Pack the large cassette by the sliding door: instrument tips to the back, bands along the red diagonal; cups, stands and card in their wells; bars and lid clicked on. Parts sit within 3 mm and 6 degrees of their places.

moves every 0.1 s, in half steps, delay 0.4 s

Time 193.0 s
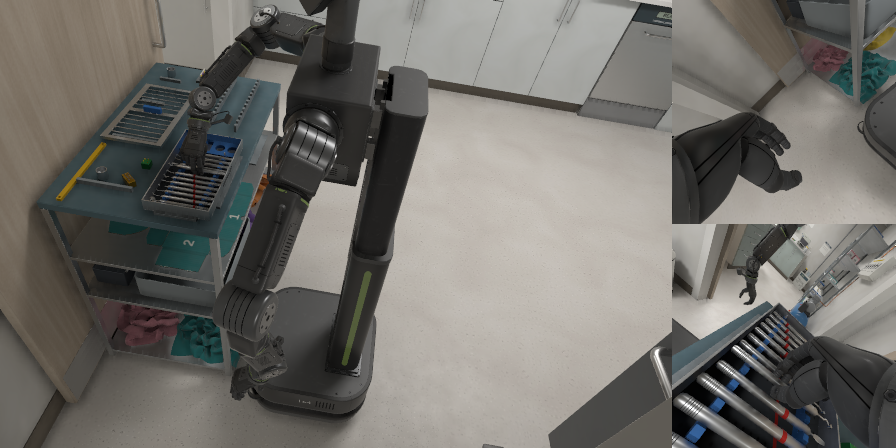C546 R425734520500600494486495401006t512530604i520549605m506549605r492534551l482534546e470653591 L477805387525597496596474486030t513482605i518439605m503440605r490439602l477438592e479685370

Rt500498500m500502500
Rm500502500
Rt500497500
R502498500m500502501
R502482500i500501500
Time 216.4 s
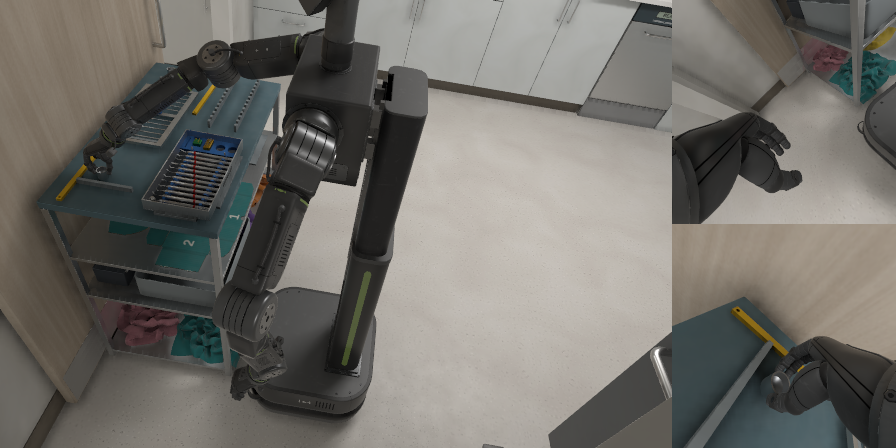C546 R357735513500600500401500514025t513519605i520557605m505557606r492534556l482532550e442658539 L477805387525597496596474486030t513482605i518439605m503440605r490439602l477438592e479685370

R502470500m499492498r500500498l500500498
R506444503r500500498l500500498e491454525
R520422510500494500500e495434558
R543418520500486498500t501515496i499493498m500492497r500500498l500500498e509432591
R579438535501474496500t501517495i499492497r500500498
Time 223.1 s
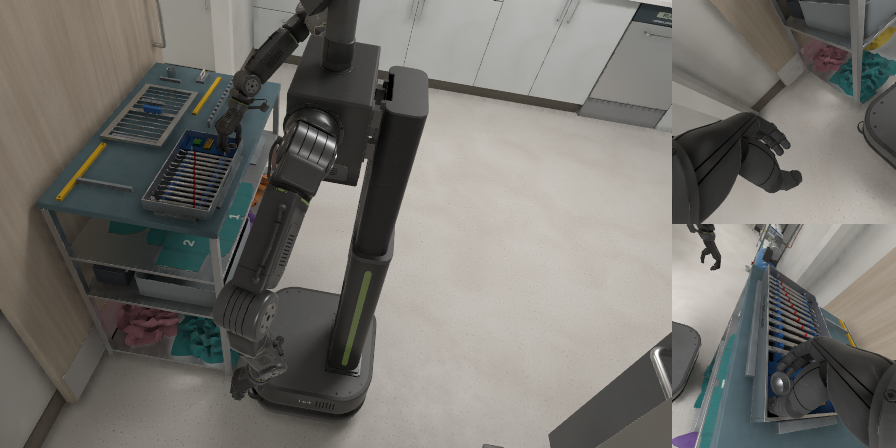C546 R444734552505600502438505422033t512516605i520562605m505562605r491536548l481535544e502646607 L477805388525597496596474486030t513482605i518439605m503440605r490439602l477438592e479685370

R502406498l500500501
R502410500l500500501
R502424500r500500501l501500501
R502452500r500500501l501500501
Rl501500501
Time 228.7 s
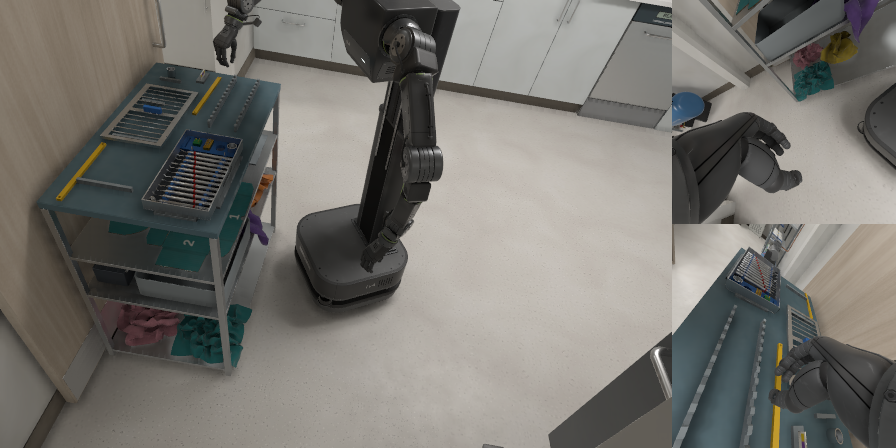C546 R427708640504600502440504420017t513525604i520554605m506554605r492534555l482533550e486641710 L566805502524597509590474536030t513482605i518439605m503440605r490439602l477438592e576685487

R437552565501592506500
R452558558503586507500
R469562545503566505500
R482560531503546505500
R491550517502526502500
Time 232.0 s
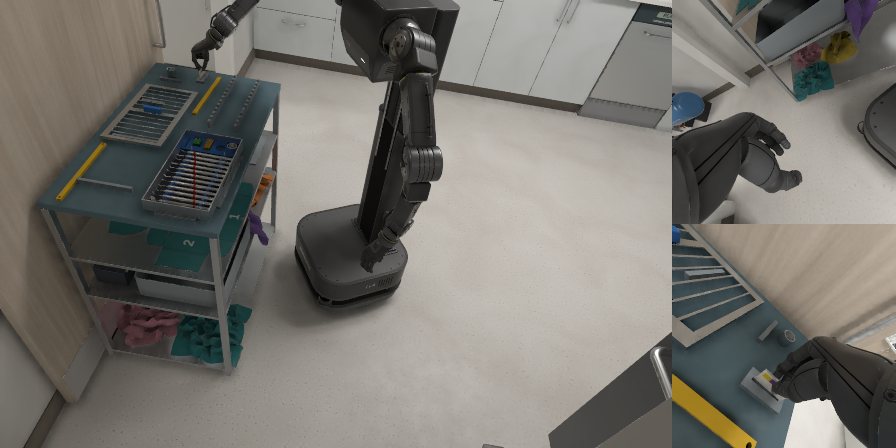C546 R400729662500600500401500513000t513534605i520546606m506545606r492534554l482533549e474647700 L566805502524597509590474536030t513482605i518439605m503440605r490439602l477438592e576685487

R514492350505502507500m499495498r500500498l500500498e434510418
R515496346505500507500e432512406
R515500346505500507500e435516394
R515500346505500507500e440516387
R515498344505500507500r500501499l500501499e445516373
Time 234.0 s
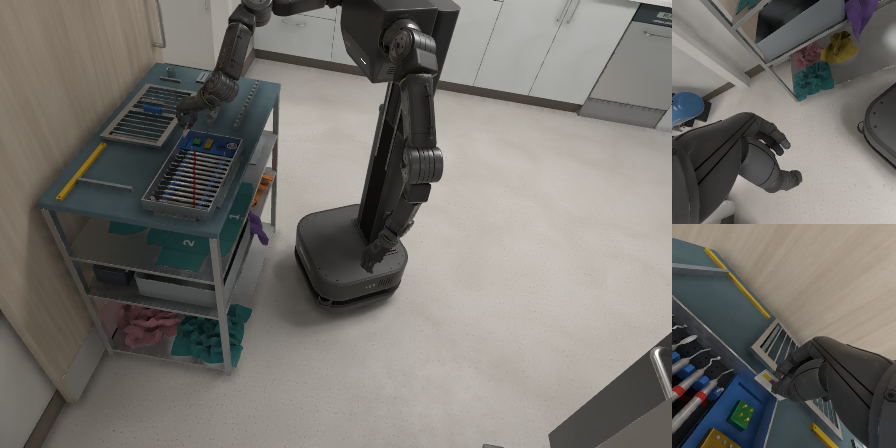C546 R409723557485598512402483513000t513534605i520546606m505545606r491535548l482535544e457648615 L566805501524597510590474536030t513482605i518439605m503440605r490439602l477438592e576685487

hold
hold
R501498504
R501498506
hold
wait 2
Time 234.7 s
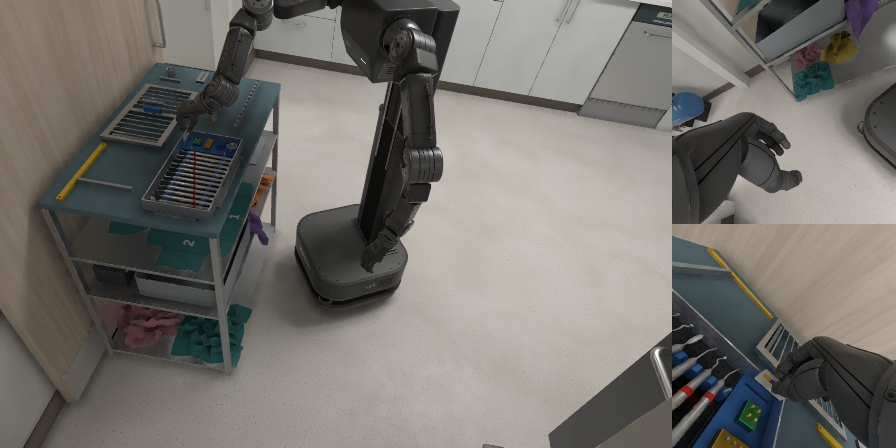C546 R409724556485598512402483514000t513534605i520546606m505545606r491535548l482535544e458650613 L566805501524597510590474536030t513482605i518439605m503440605r490439602l477438592e576685487

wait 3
R501508504500496502500
R503518505501492506500
R505524505501490506500
R505524505501492506500
R503522505499494504500
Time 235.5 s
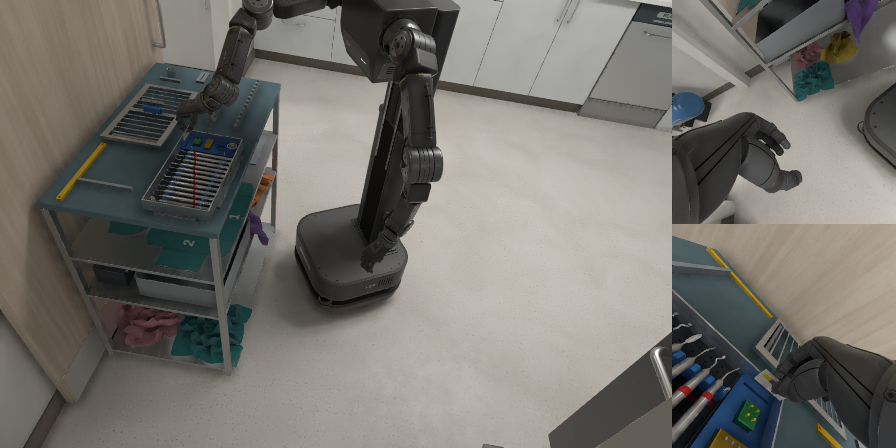C546 R409724557484598512402483513000t513534605i520546606m505545606r491535548l482535544e458650614 L566805501524597510590474536030t513482605i518439605m503440605r490439602l477438592e576685487

R502518502
R502512502
hold
R502502498
R501500496
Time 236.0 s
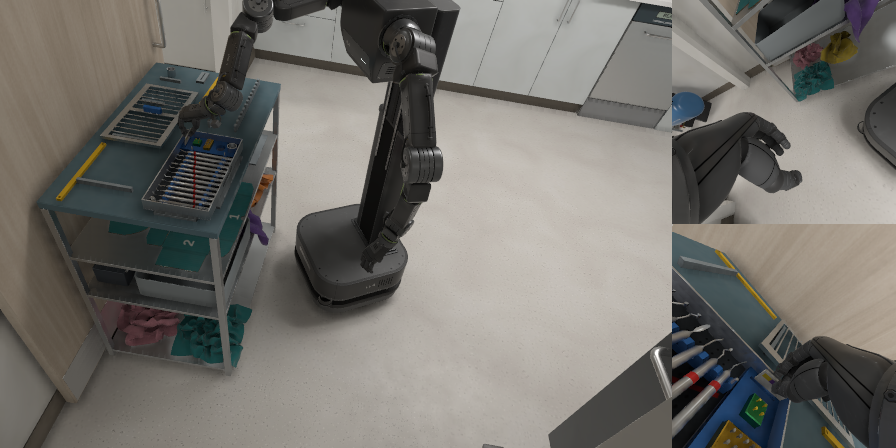C546 R409729557480597512402479508000t513534605i520546606m505545606r491535548l482535544e458652614 L566805501524597510590474536030t513482605i518439605m503440605r490439602l477438592e576685487

R500502498494500501500
R502504502489500502500
R500506508485498503500
R502506511485498503500
R502504509487498502500
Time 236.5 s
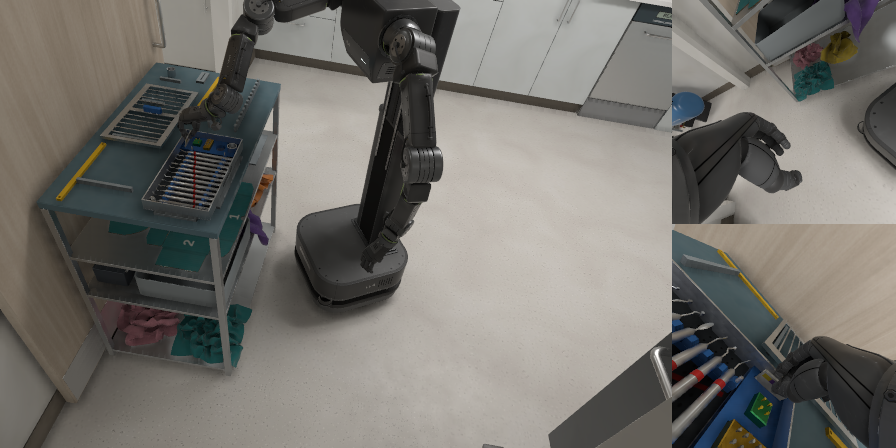C546 R409730556480597511403479508000t513534605i520546606m505545606r491535548l482535544e459654613 L566805501524597510590474536030t513482605i518439605m503440605r490439602l477438592e576685487

hold
hold
hold
hold
Rt501505499i499497499m500498499
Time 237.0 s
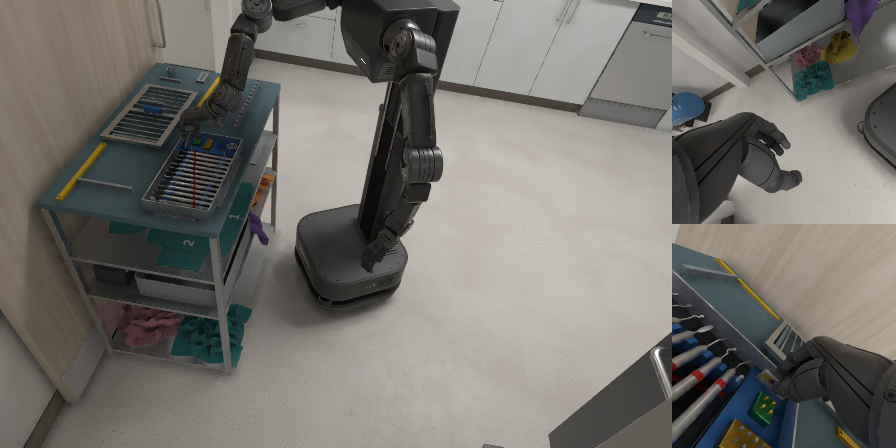C546 R409732557478598502403478509000t513534605i520546606m505545606r491535548l482535544e458654617 L566805502524597510590474536030t513482605i518439605m503440605r490439602l477438592e576685487

Rt500499500i500499500m500499500
Ri500501500m500501500
Rt500499500i500502500m500502500
Rt500498500i500503500m500503500
Rt500497500i500503500m500503500
Rr500500501l500500501
Rr500499504
hold
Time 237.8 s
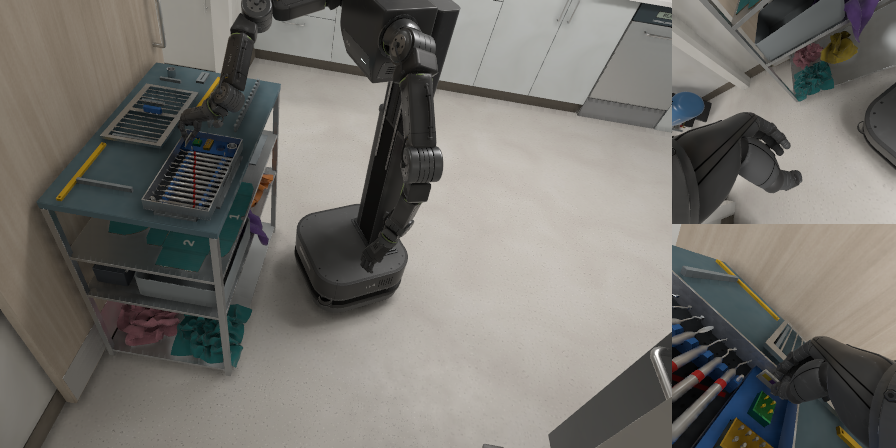C546 R409732557478598502403478509002t513532605i520548606m506547606r491535548l482535544e457654618 L566805501524597510590474536030t513482605i518439605m503440605r490439602l477438592e576685487

Ri500499500r500499502l500500501
R499484506l500500501e496486497
R499456508
R490440531500502498500t500496500i500504500m500504500r500500501l500500501
R479440565501502496500t500490500i500510500m500510500r500500502l501498503
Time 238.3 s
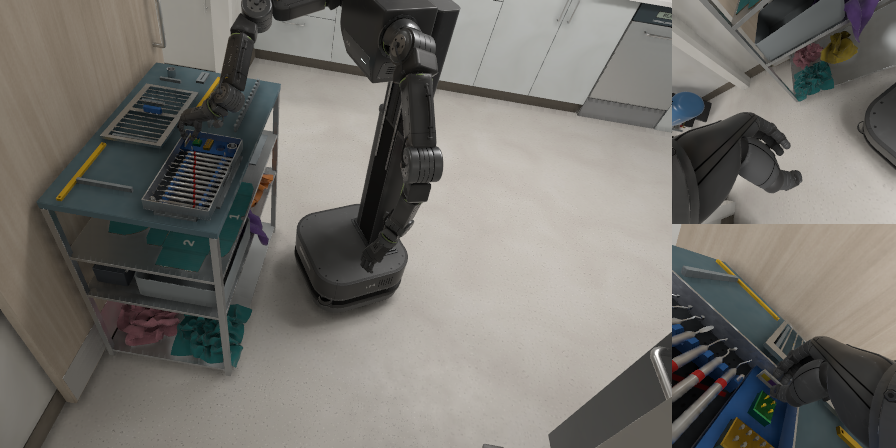C546 R409732557478598502403478509008t513529605i520550606m506549606r491534552l481535545e457654618 L566805501524597510590474536030t513482605i518439605m503440605r490439602l477438592e576685487

R464454605499502494500t500485500i500515500m500515500l501499502e470450596
R452472635500502492500t500487499i500513499m500513499r500500502e473460613
R447488653500502490500r500500502l500500501e481466623
R446496659500502490500i500503500e490486628
R446498659500502490500l500500501e500498630
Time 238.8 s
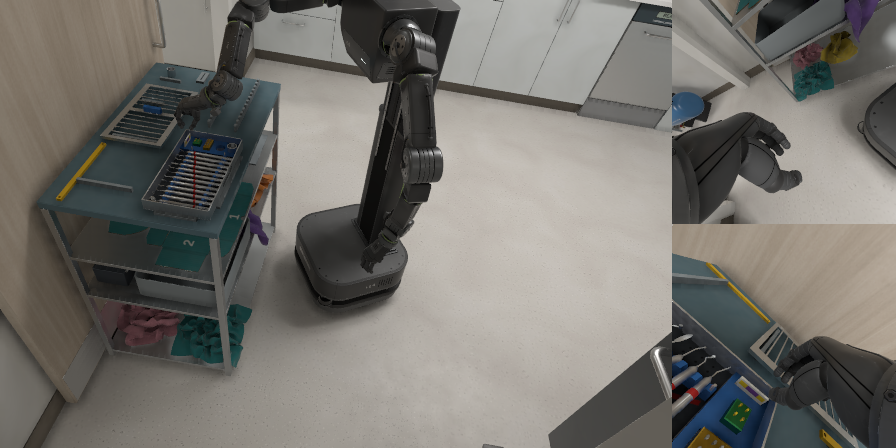C546 R407723563479598502403479509019t513524605i520555606m506555606r491534553l482534547e455648622 L566805501524597510590474536030t513482605i518439605m503440605r490439602l477438592e576685487

R446498659500502492500l500500501e509500626
R445498661498502491500e515494615
R445498661498502491500
R446498659498504491500e525506596
R446498659500504492500
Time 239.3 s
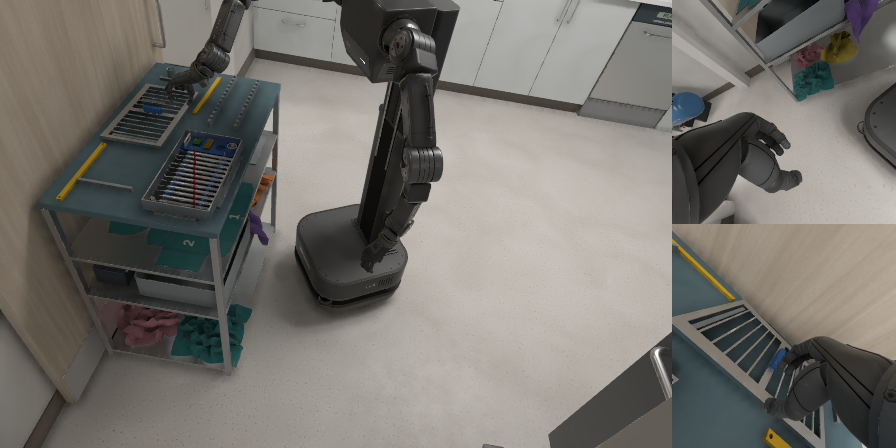C546 R396721593486599502402486511040t513513604i520566606m506566605r491534555l482534549e451642648 L566805502524597510590474536030t513482605i518439605m503440605r490439602l477438592e576685487

R446500659500502492500
R445498661500502492500
R446498659500502492500
R446498657500502492500
R454508638500502492500e508514512
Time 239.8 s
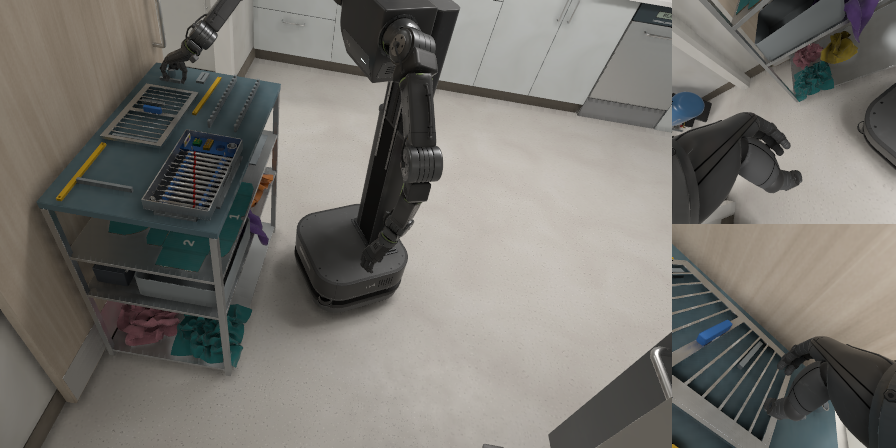C546 R384721626493600501401493513040t513513604i520566606m506566605r491534555l481534549e455642670 L566805502524597510590474536030t513482605i518439605m503440605r490439602l477438592e576685487

R463524607e499526494
R477534569e493528482
R489532535
R497524514
hold
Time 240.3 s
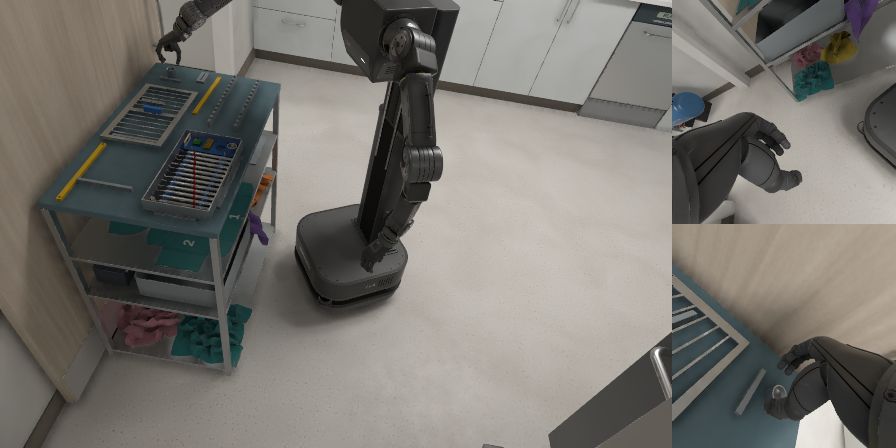C546 R373722657500600500401500514040t513513604i520566606m506566605r491534555l481534549e459644680 L566805502524597509590474536030t513482605i518439605m503440605r490439602l477438592e576685487

hold
hold
hold
hold
R502498498
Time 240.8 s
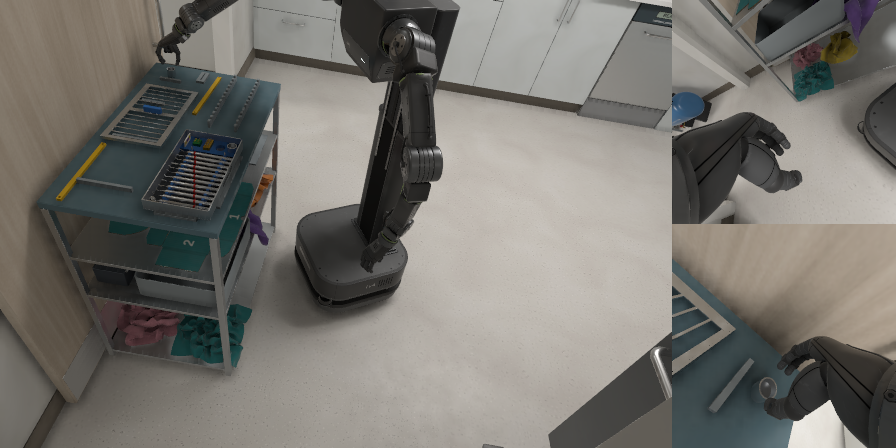C546 R371728663500600500401500514040t513513604i520566606m506566605r491534555l481534549e458648678 L566805502524597509590474536030t513482605i518439605m503440605r490439602l477438592e576685487

R503498496
hold
hold
hold
hold
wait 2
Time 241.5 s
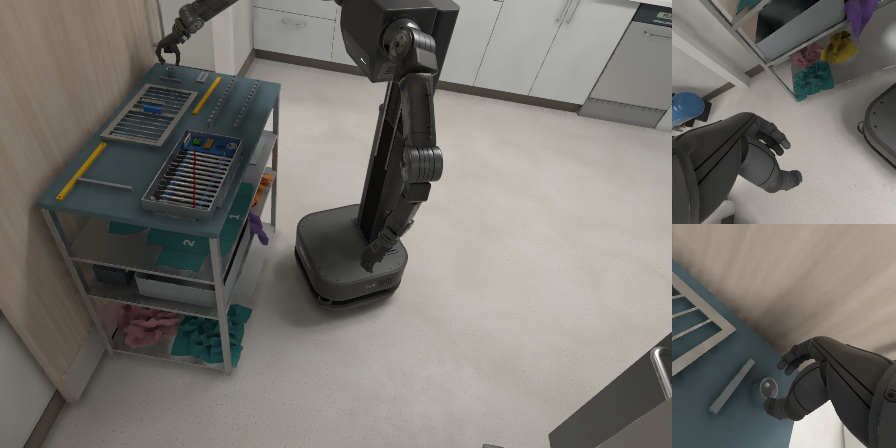C546 R371728663500600500401500514040t513513604i520566606m506566605r491534555l481534549e458648677 L566805502524597509590474536030t513482605i518439605m503440605r490439602l477438592e576685487

R502512500
R502526500
R502538500
R504540501
R504528501
Rt500503501i500496500m500498501l501499501
Rt500505501i500494500m500496501
R502500500t500505500m500495500
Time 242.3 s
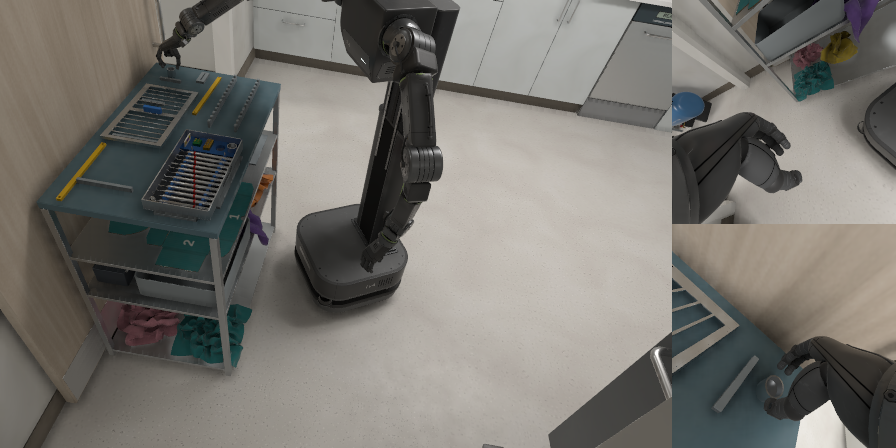C546 R371732663500600500401500514040t513513604i520566606m506566605r491534555l481534549e458650676 L566805502524597509590474536030t513482605i518439605m503440605r490439602l477438592e576685487

Rt500505500i500494500m500494500
Rt500505500i500494500m500494500
Ri500494500m500495500
Rt499500500i500498500m500494500
Rt500505499i499497499m500498499
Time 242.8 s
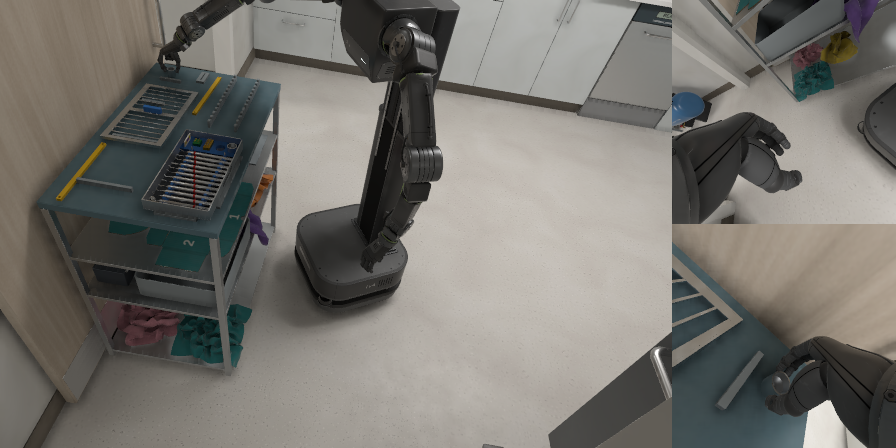C546 R371735663500600500401500514031t513518605i520560606m506562605r491534555l482533550e458653674 L566805502524597509590474536030t513482605i518439605m503440605r490439602l477438592e576685487

Rt501513497i499494498m499496498r500500498l500500498
Rt502520494i499492497m499494497
R502494500t502520494i499491497m499492497r500500497l501500498
R502468500i498490497m500491497l501500498
R505440497r500500498
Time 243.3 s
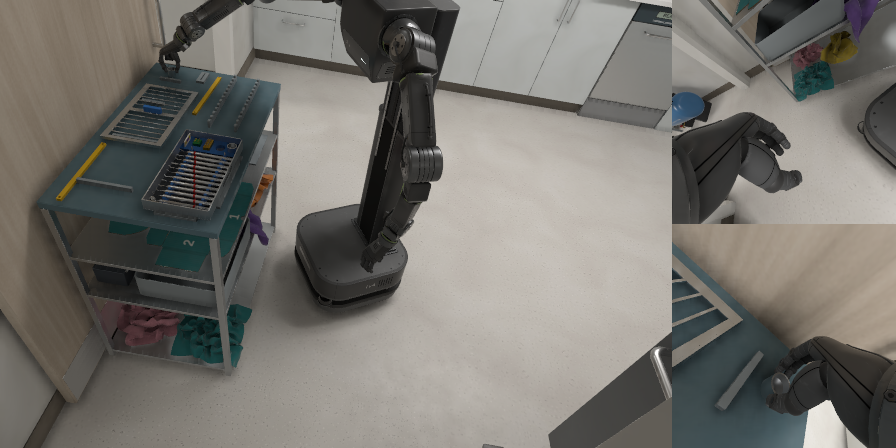C546 R371735663500600500401500514025t513519605i520556606m506557606r491534555l482533550e458653674 L566805502524597509590474536030t513482605i518439605m503440605r490439602l477438592e576685487

R514420480500496498500r500500498l500500498
R529418457498488498500r500500498l500500498
R547440421499478496500e511452530
R563466392499470496500t501518495r500500498l500501498e507460518
R575486372499466496500e498472502
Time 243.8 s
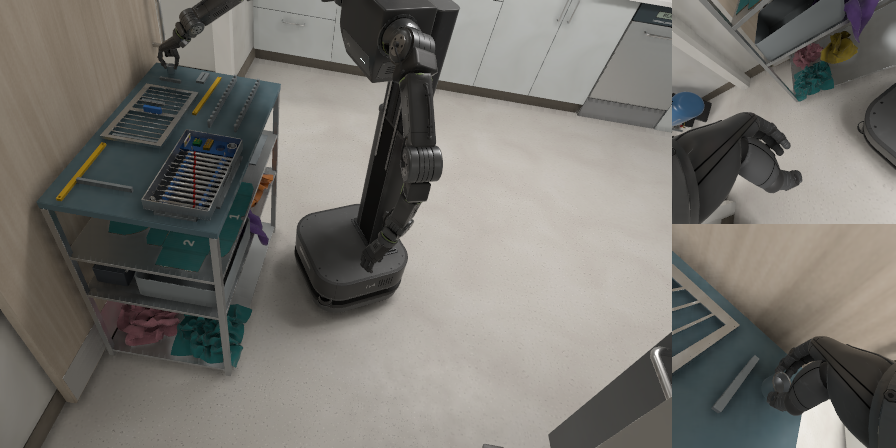C546 R371730662500600500401500514022t513521604i520556605m505557605r491534552l483533547e458651676 L566805502524597509590474536030t513482605i518439605m503440605r490439602l477438592e576685487

R581496363499464494500
R581498361501462494500r500501498l500501499
R581500361501462494500
R581500361501460494500e484494466
R581500361499462494500e478492455
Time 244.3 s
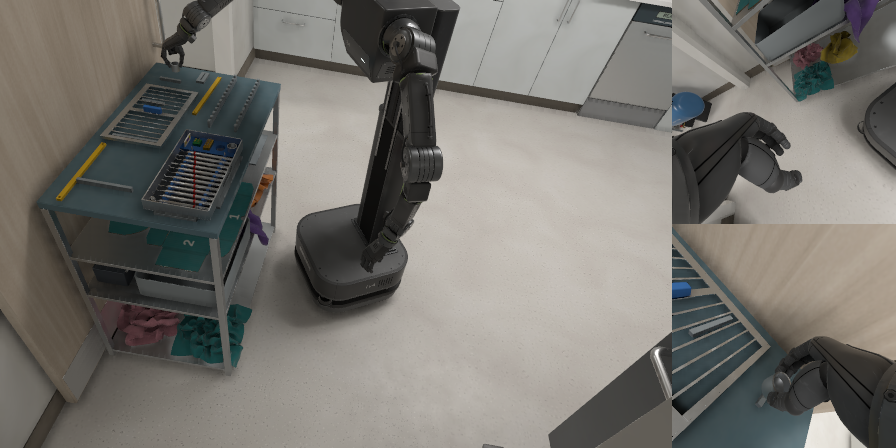C546 R381720644502600500400502497022t513521604i520556605m505557605r492534549l482534544e460641682 L566805502524597509590474536030t513482605i518439605m503440605r490439602l477438592e576685487

R581498361499462494500e477492447
R581498363501462494500e475496438
R581498363501462494500e477498430
R581500363501462494500e476500422
R581500363501462494500e478500414
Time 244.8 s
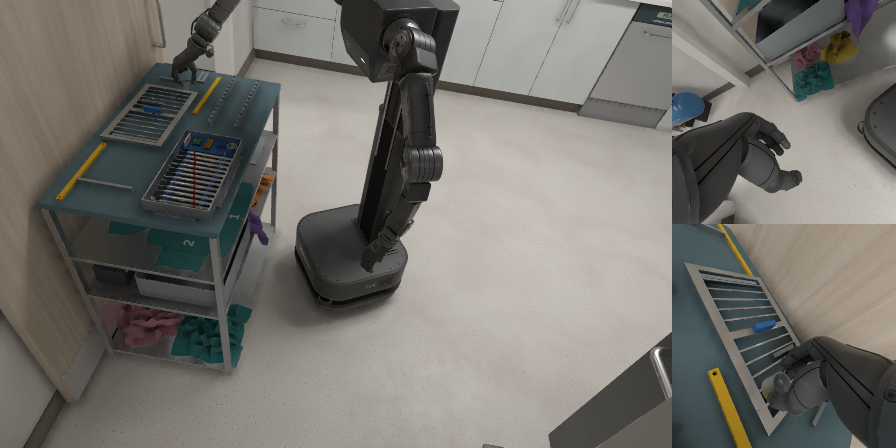C546 R398720616505600502405506470022t513521604i520556605m505557605r492534548l482535543e457639677 L566805502524597509590474536030t513482605i518439605m503440605r490439602l477438592e576685487

R581498363501462496500e483502409
R581498365503462496500e486504404
R581498365503462496500e490504394
R578498366503462496500e496506393
R575502374501464496500e501512396
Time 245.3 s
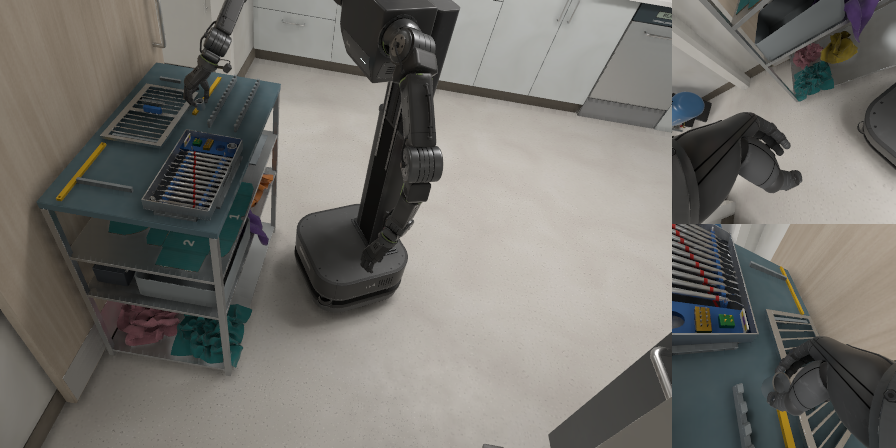C546 R414721587508599506416510446022t513521604i520556605m505557605r492534548l482535543e452639662 L566805502524597509590474536030t513482605i518439605m503440605r490439602l477438592e576685487

R560516399501472496500e506518414
R544532431500480498500
R526536462
R513532486
R504518499
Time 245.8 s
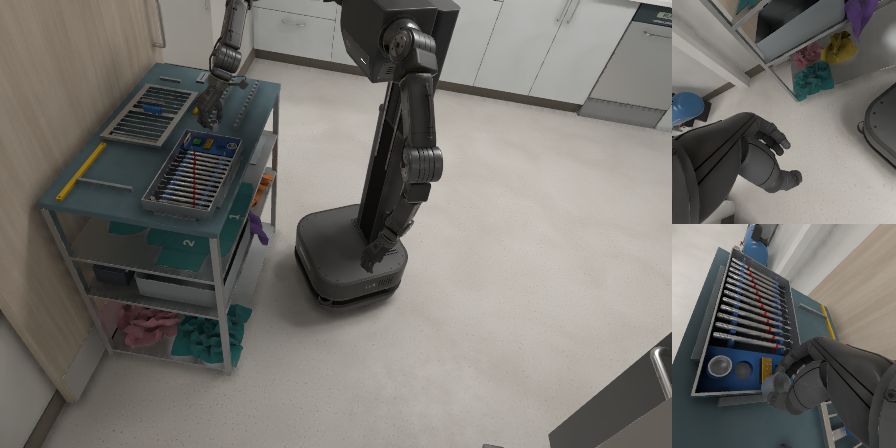C546 R430721559509599510434513426022t513521604i520556605m505557605r492534548l482535543e451640641 L566805501524597510590474536030t513482605i518439605m503440605r490439602l477438592e576685487

R502508502
R500502502
hold
hold
hold
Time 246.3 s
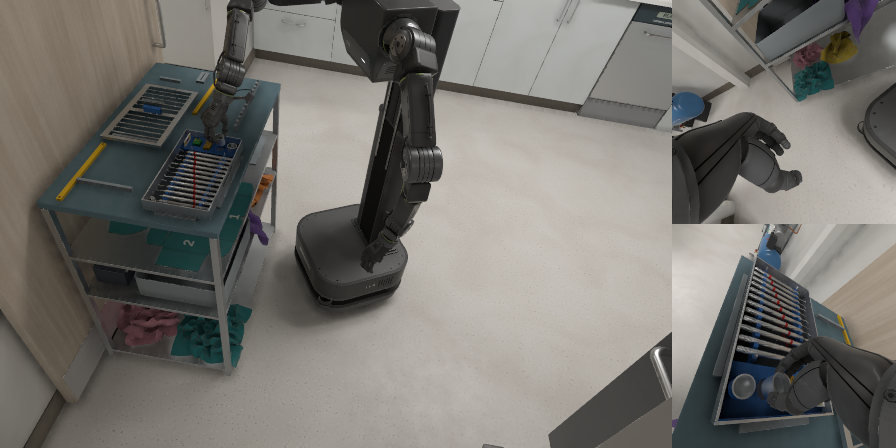C546 R434727553509599511439514422022t513521604i520555605m505557605r492534548l482535543e452644632 L566805502524597510590474536030t513482605i518439605m503440605r490439602l477438592e576685487

hold
hold
R501498506
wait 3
Rt500518495i499490498r500501499l500501499
hold
hold
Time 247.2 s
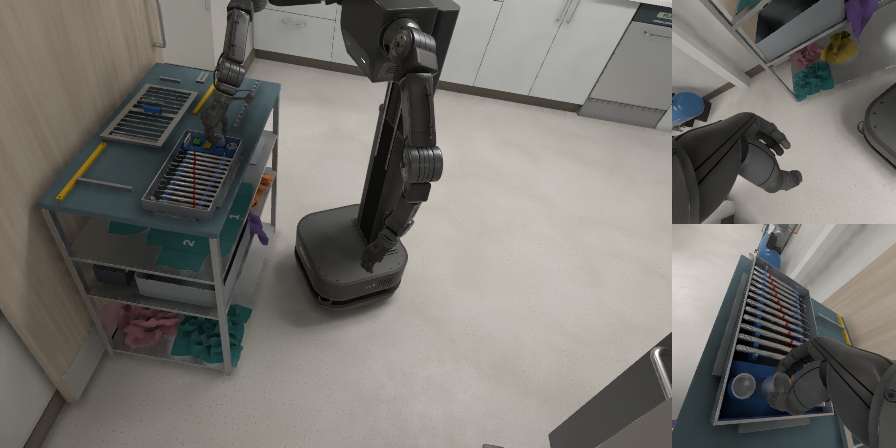C546 R434727553508599511439514422022t513521604i520556605m505557605r492534548l482535543e452645633 L566805501524597510590474536030t513482605i518439605m503440605r490439602l477438592e576685487

hold
hold
hold
R500506502501500492500
R500514500500500488500t503519494i499491497r500501500
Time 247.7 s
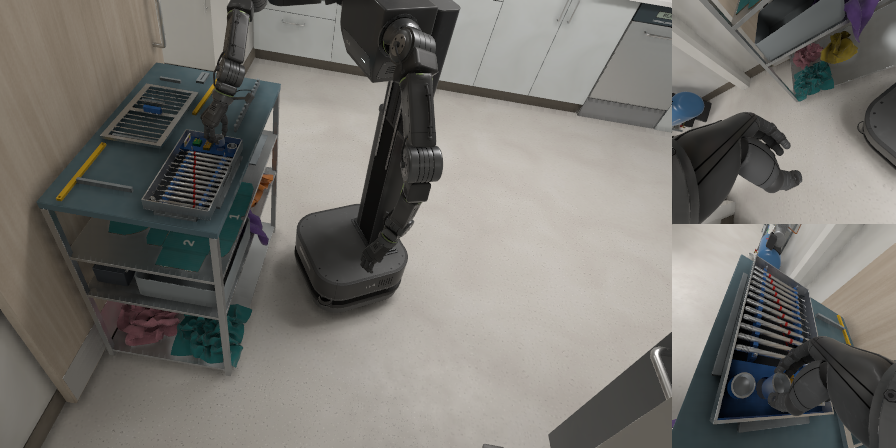C546 R434727553508599511439514422022t511521604i520555606m505557605r492535547l481536542e452645633 L566805501524597510590474536030t513482605i518439605m503440605r490439602l477438592e576685487

R500518500500500488500
R500516500
R498512500
R498508498498502500500
R500504500493502505500
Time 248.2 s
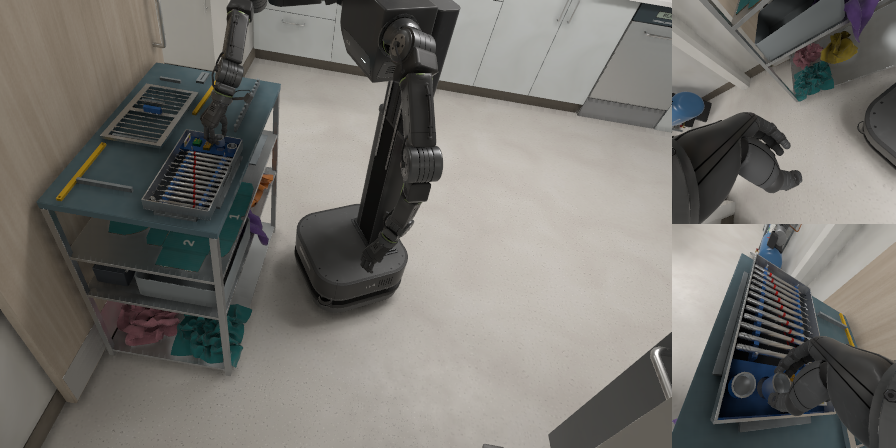C546 R434728553512599512439516422022t511521604i520555606m505557605r492535547l481536542e452645632 L566805501524597510590474536030t513482605i518439605m503440605r490439602l477438592e576685487

R502504502488500508500
R505506507486500512500e497504516
R507508507486500512500
R507510507488500510500
R505510505491500506500
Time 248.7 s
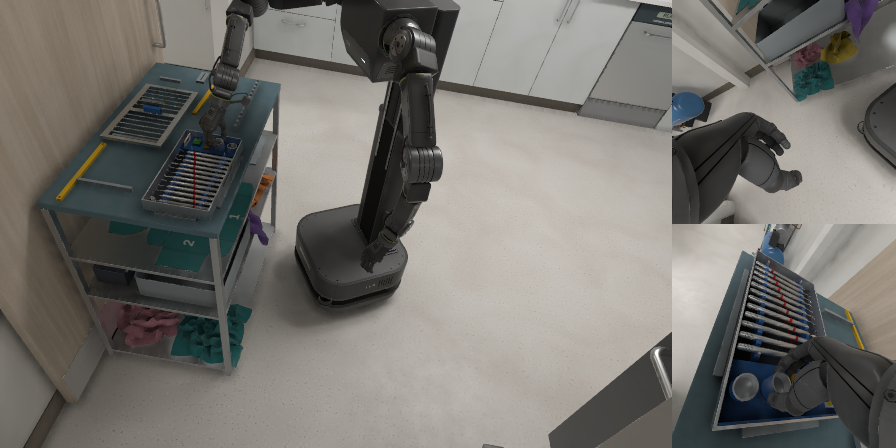C546 R433731552514598511439517423022t512521604i521555606m505557605r492536547l481536542e452648631 L566805501524597510590474536030t513482605i518439605m503440605r490439602l477438592e576685487

R505508505t503518495i498490497m500490496
Rt503514496i499493498m500492497
Rt501505499i500498499m500497499
Rt499500500i500501500m500501500
Rt499499500i500501500m500502500
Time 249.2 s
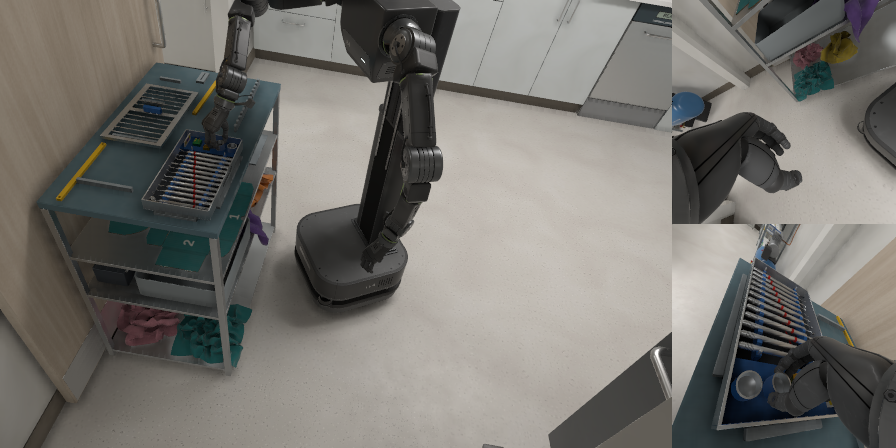C546 R434733553507600502438506422022t512521604i521555606m505557605r492536547l481536542e452650635 L566805501524597510590474536030t513482605i518439605m503440605r490439602l477438592e576685487

Rt499499500i500502500m500502500
Rt500498500i500502500m500502500
Rt500496500i500506500m500504500r500499501l500499501
Ri499505500l501497502
Rt501498500m500501500r500498505l500499503
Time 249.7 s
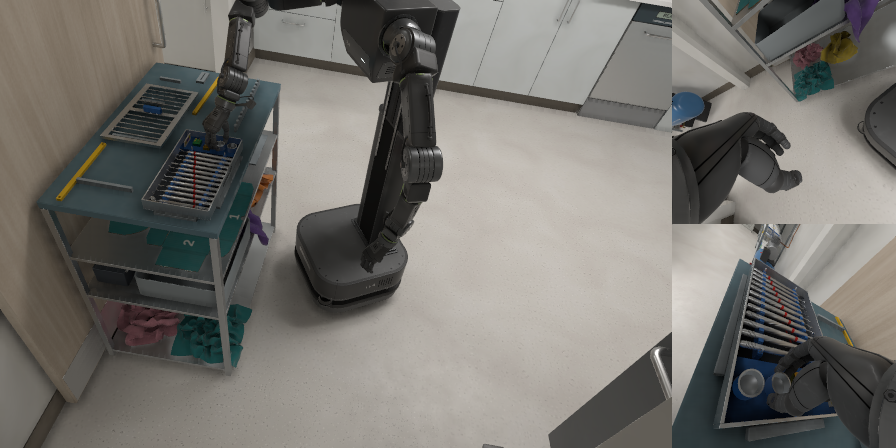C546 R434734553507600501438505422026t512519605i521557606m506559606r492536547l481536542e452650636 L566805501524597510590474536030t513482605i518439605m503440605r490439602l477438592e576685487

Rt501500500i499501500r500499504l501499505
R500494502
R500476502r500501503l500500503
R502452502r500501503
R502424502l500500501
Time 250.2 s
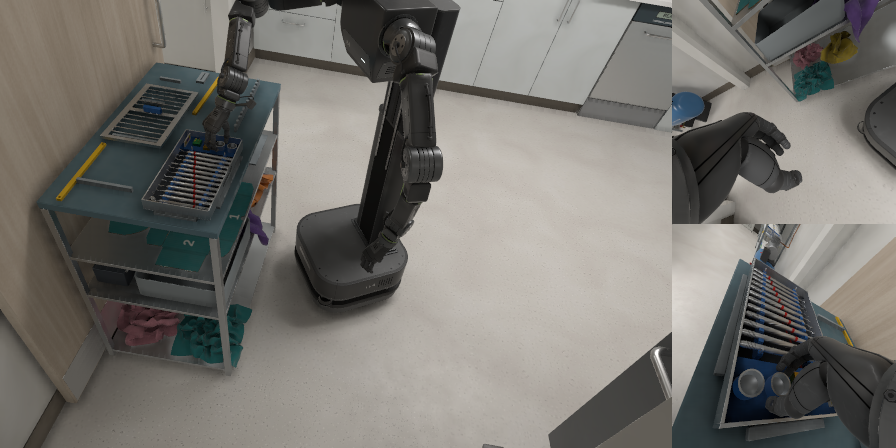C546 R434734553507600501438505422034t512516605i520562606m506563606r492535549l482533544e452650636 L566805501524597510590474536030t513482605i518439605m503440605r490439602l477438592e576685487

R502406502r500500502l500500501e493438515
R501408504e494438511
R502424502r500499501e498448510
R502452502l501499501e499468504
hold
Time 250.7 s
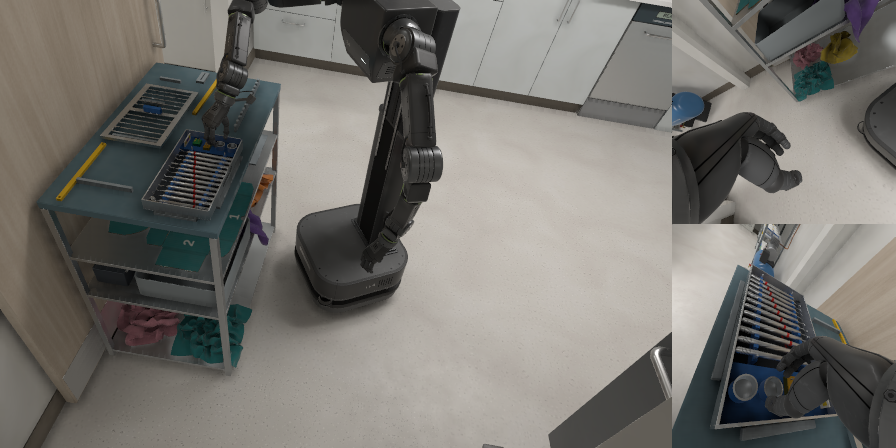C546 R434727553507600501438504421033t513516605i520563606m506562606r492535554l482534549e451647637 L566805501524597510590474536030t513482605i518439605m503440605r490439602l477438592e576685487

hold
hold
hold
B501502500
B504506500
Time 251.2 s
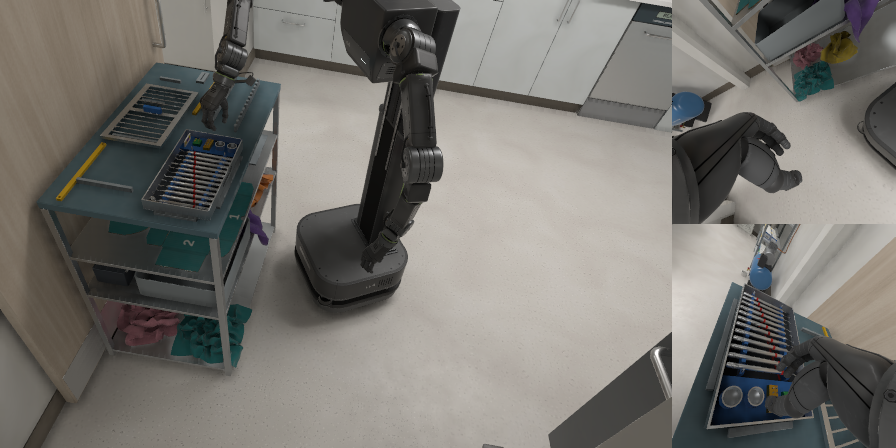C546 R434714553507600501438504421033t513516605i520563606m506562606r492534555l482533550e451637639 L566805501524597510590474536030t513482605i518439605m503440605r490439602l477438592e576685487

B509513500
B514520500
B518527500
B522533500
B526538500
B530543500
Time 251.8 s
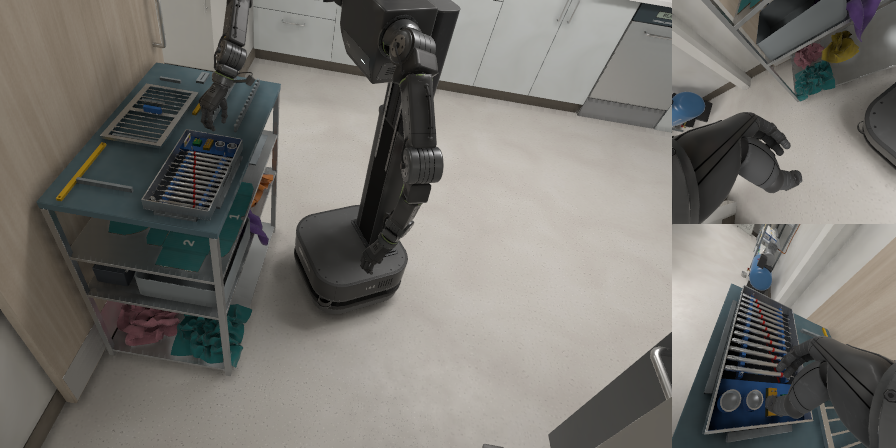C546 R433713550507600500438504422033t513516605i520563606m506562606r492534555l482533550e450637636 L566805499524597509590475536030t513482605i518439605m503440605r490439602l477438592e576685484

B533548500
B535552500
B537555500
R504498501 B538557500
B540559500
